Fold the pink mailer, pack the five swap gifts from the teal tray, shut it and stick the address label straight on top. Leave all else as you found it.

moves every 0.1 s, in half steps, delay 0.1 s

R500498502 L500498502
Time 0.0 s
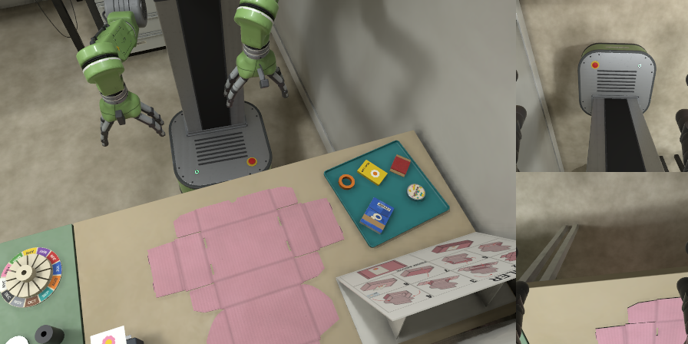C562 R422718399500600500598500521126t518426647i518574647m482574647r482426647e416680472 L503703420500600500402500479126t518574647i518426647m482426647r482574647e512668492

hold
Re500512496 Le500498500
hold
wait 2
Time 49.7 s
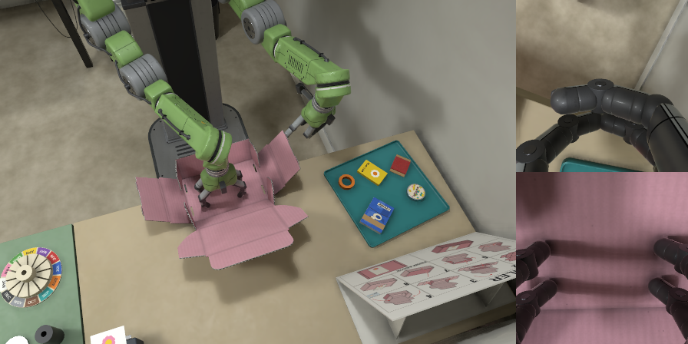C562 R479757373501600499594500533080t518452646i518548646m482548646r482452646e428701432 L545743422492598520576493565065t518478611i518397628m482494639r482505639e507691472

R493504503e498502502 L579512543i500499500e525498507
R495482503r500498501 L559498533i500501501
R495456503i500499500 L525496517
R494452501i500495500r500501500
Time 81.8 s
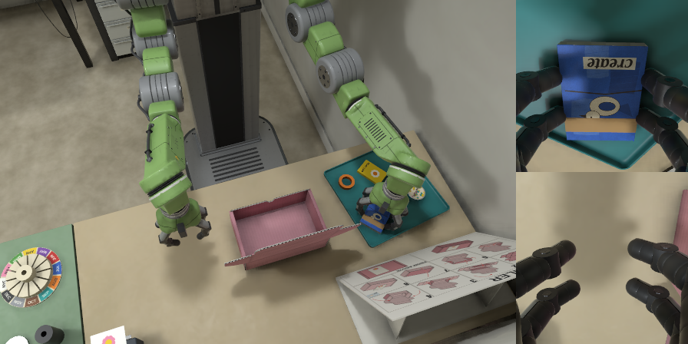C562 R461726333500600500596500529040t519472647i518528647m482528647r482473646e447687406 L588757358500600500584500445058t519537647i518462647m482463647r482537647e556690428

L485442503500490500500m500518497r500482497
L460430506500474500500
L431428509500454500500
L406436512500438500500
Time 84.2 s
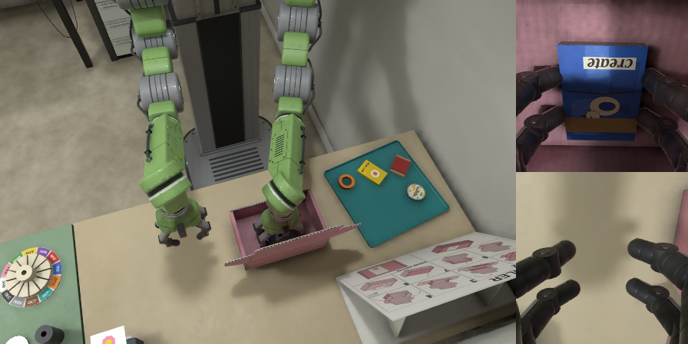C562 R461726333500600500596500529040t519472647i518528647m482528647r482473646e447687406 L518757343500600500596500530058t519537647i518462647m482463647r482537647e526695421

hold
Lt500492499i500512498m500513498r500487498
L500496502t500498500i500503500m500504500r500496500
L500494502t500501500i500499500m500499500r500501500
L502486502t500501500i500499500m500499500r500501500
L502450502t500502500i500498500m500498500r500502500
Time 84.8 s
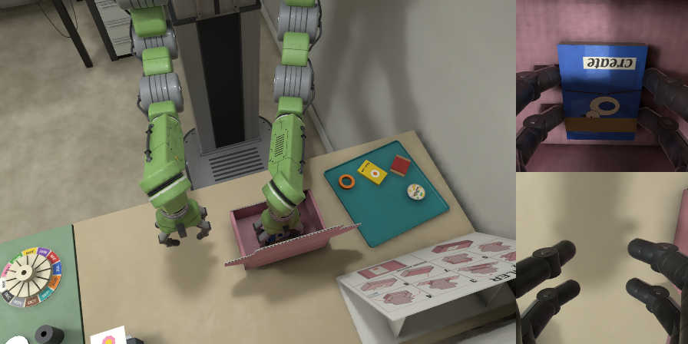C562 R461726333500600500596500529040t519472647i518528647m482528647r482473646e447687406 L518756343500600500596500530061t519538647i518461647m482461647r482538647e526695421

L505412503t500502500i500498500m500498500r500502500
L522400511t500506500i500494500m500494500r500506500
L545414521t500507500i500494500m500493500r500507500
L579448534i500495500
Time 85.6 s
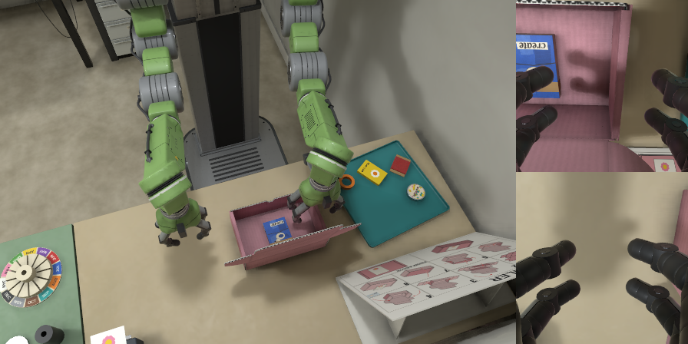C562 R461726333500600500596500529040t519472647i518528647m482528647r482473646e447687406 L546735355500600499596501530076t519546647i518454647m482453647r482546647e538691430

L606506572502482498500
L590510588502472498500
L579514602502462498500
L572516608502454498500
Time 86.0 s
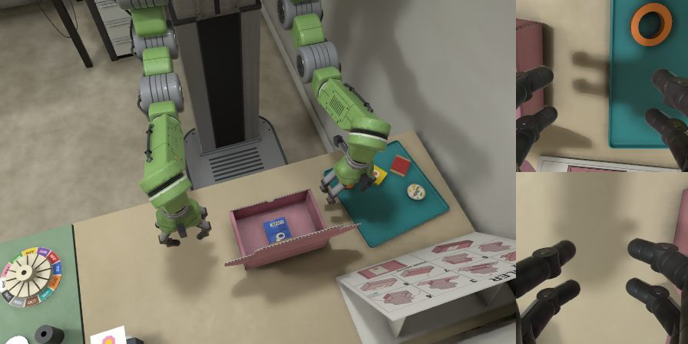C562 R461726333500600500596500529040t519472647i518528647m482528647r482473646e447687406 L564737370500600499590501544076t519546647i518454647m482453647r482546647e543694440

L570518608502452498500
L570518608502454500500
L565518601502456500500
L540510565502472498500
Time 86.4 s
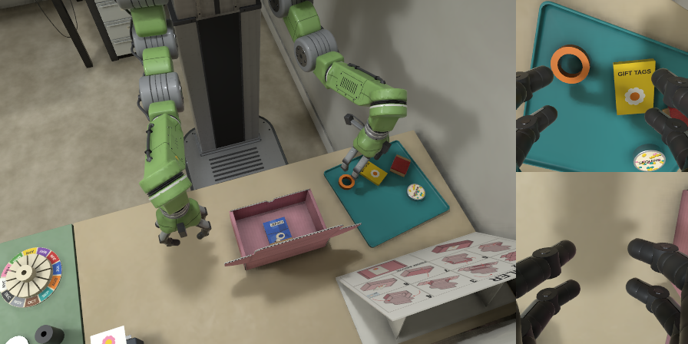C562 R461726333500600500596500529040t519472647i518528647m482528647r482473646e447687405 L580740395500600499567501574076t519546647i518454647m482453647r482546647e544701459

L513504525
hold
L500500502502500500500
hold
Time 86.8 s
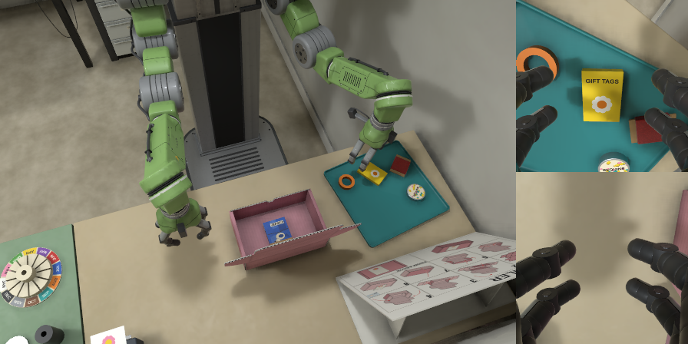C562 R461726333500600500596500529040t519472647i518528647m482528647r482473646e447687405 L582741398500600500564500577076t519546647i518454647m482453647r482546647e543702461

hold
hold
hold
L517522487t500495500i500504500m500505500r500496500
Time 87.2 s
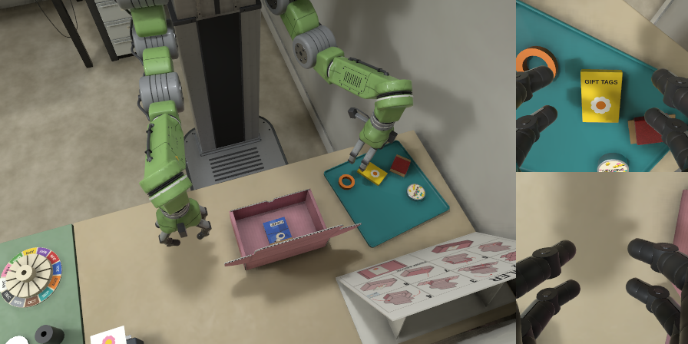C562 R462726333500600500596500529040t519472647i518528647m482528647r482473646e447687405 L582741398500600500564500577076t519546647i518454647m482453647r482546647e543702461

L532544474
L532552472t499500500i500501500m500500499r500499500
L527550479t500496500i500507500m500506500r500493500
L514544491t500499500i500501500m500501500r500498500
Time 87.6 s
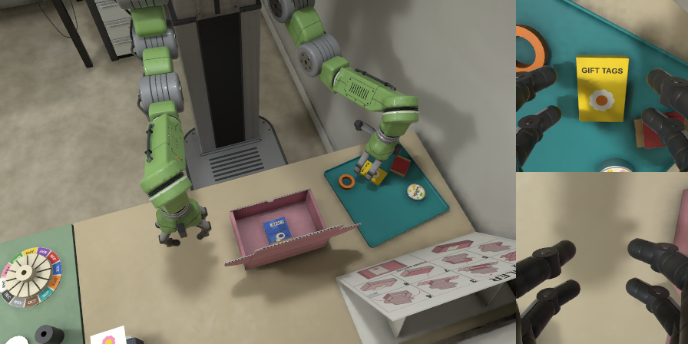C562 R462727333500600500596500529040t519472647i518528647m482528647r482473646e447687405 L588750393500600501564500577070t518543647i518457647m482456646r482543647e547705456

L504536499t500495500i500506500m500507500r500494500
L500520502t500501500i500499500m500499500r500501500
L500506502m500499500r500502500
hold
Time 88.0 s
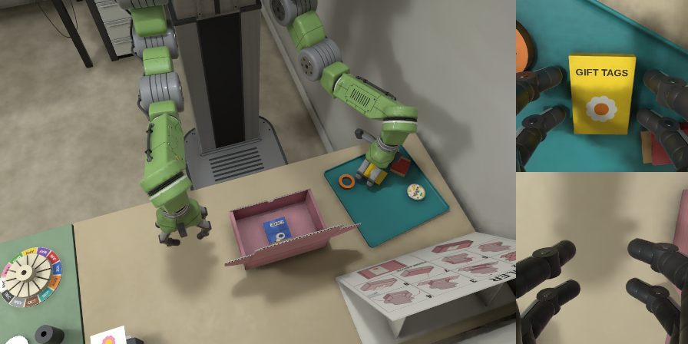C562 R461726333500600500596500529040t519472647i518528647m482528647r482473646e447687406 L589757392500600500564500577064t518540647i518460647m482460647r482540647e548708455

hold
Lt500497500i500503500m500503500r500497500
Lt500491500i500509500m500509500r500491500
Lt500488500i500512500m500512500r500488500
Lt500488500i500512500m500512500r500488500
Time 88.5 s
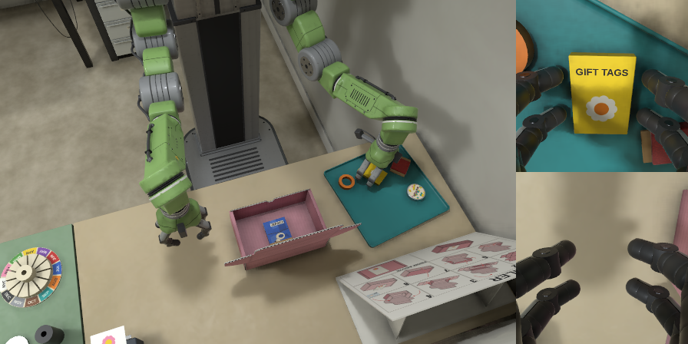C562 R461726333500600500596500529040t519472647i518528647m482528647r482473646e447687405 L589757392500600500564500577056t518536647i518464647m482463647r482537647e548708456

Lt500498500i500503500m500502500r500497500
Lt500495498i500508498m500507498r500493498
Lt500490497i500515496m500514496r500487496
Lt500487496i500518495m500518495r500483495
L500496502t500488497m500516496r500484496
L500478502
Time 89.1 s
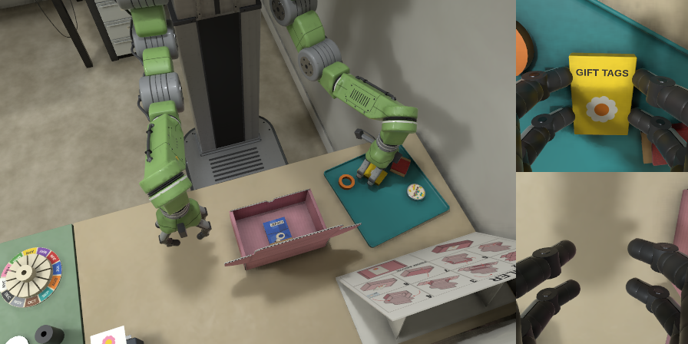C562 R462726333500600500596500529040t519472647i518528647m482528647r482473646e447687405 L589757392500600500564500577045t518530646i518469646m482470646r482530646e548709456

L496458499
L481442482500506500500
L465436462500514500500
L445444438500522500500
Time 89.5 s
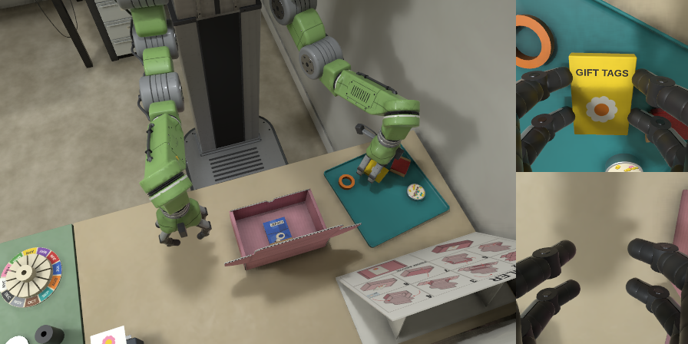C562 R462726333500600500596500529040t519472647i518528647m482528647r482473646e447687406 L587748390500600500566500575045t518530646i518469646m482470646r482530646e548705454

L432456423500528500500
L425462416500532500500
L423464417500532500500
L420466421500530500500
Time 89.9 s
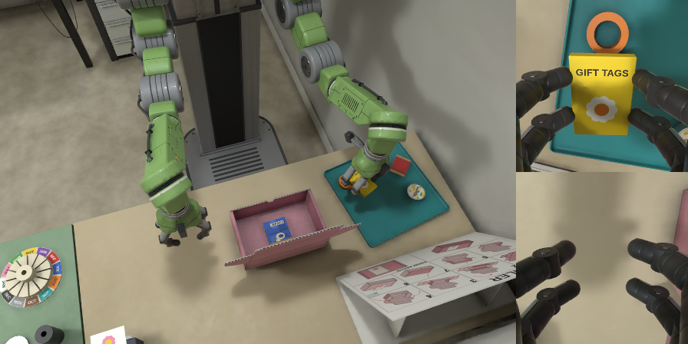C562 R462726333500600500596500529040t519472647i518528647m482528647r482473646e447687405 L572738373500600501581499559045t518530646i518469646m482470646r482530646e546698444

L415470428498528502500
L404480438498522502500
L396490448498518502500
L391496455498516502500
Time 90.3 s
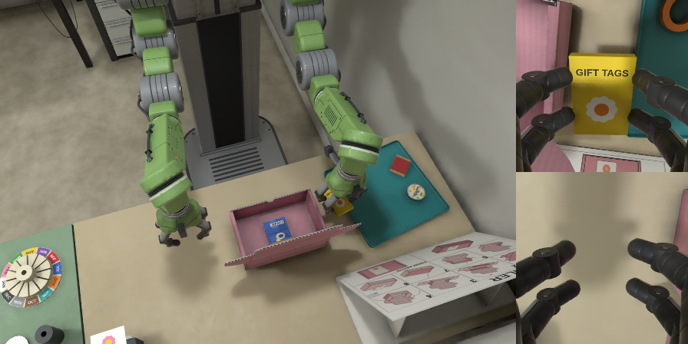C562 R461726333500600500596500529040t519472647i518528647m482528647r482473646e447687406 L550733356500600501591499542045t518530646i518469646m482470646r482530646e539692429

L390498459498512502500
L389498461498512500500
L393504462498512500500
L414528470498510502500
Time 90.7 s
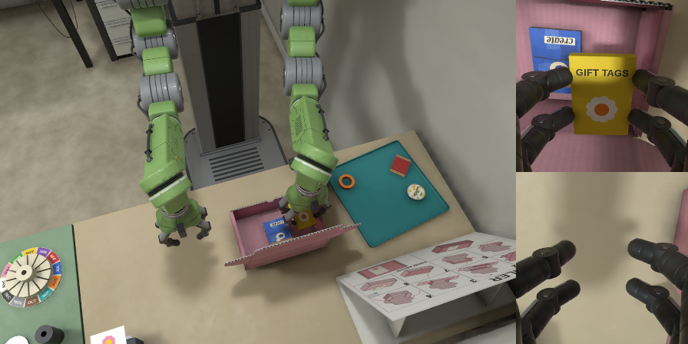C562 R461726333500600500596500529040t519472647i518528647m482528647r482473646e447687406 L529733348501600501594499534045t518530646i518469646m482470646r482530646e532690423

L439554479498506502500e475510485
L469572492498504502500
L492576498
L502566502
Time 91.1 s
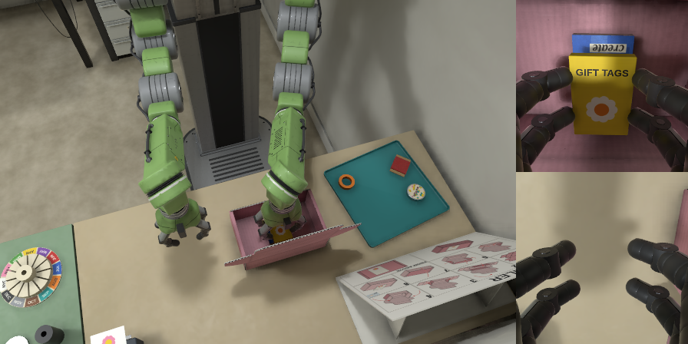C562 R461727333500600500596500529040t519472647i518528647m482528647r482473646e447687406 L518745343501600501596499529045t518530646i518469646m482470646r482530646e525691419

L504546503
L504524503
hold
hold
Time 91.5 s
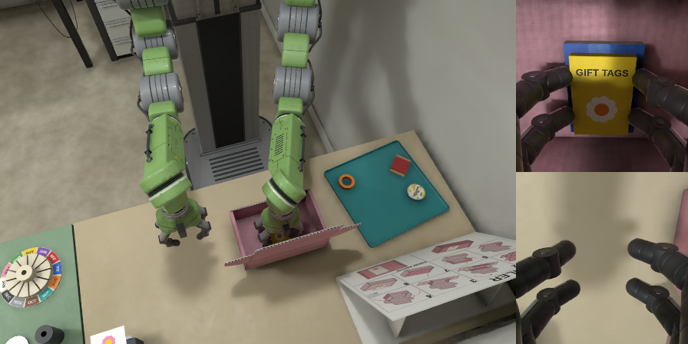C562 R461726333500600500596500529040t519472647i518528647m482528647r482473646e447687406 L518754343500600500596500529045t518530646i518469646m482470646r482530646e526696420

hold
R502498502
hold
L503498505
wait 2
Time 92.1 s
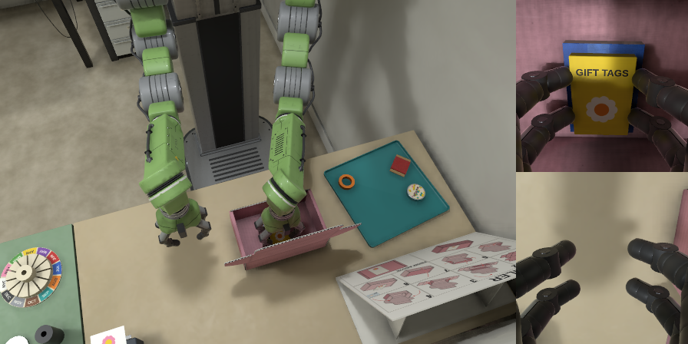C562 R461727333500600500596500529040t519472647i518528647m482528647r482473646e447687406 L519754343500600500596500529045t518530646i518469646m482470646r482530646e526696421

hold
Lt500494499i500509499m500508499r500492499
L500496502t500501500i500501500m500501500r500499500
L500494502i500499500m500499500r500501500
L502486502t500502500i500499500m500499500r500502500
L502452502t500502500i500498500m500498500r500502500
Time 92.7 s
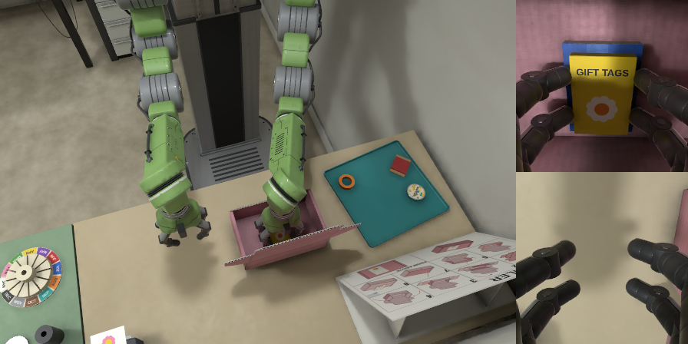C562 R461726333500600500596500529040t519472647i518528647m482528647r482473646e447687406 L518753343500600500596500529048t518532646i518468647m482468646r482532646e526696421

L507416506t500502500i500497500m500497500r500502500
L532412515t500506500i500493500m500493500r500506500
L563432529t500506500r500506500
L592462539
